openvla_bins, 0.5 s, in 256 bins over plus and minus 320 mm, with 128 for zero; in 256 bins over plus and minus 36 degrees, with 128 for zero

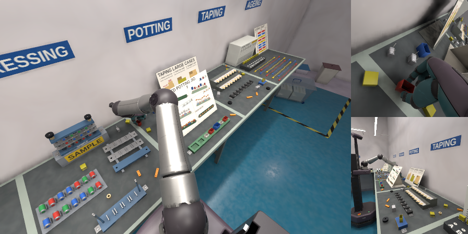R -244 31 1016, 0 72 69, 49 -60 63, 9, tips 15 28 124, 16 62 126, 6 43 74, -10 40 65, -21 39 59. Base. Head -45 44. Camera 759, 0 -72 -70

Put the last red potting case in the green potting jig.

128 123 123 128 128 128 0 128 128 128 128 128 128 128 128 126 128 128 127 128 128 127 128 128 128 128 128
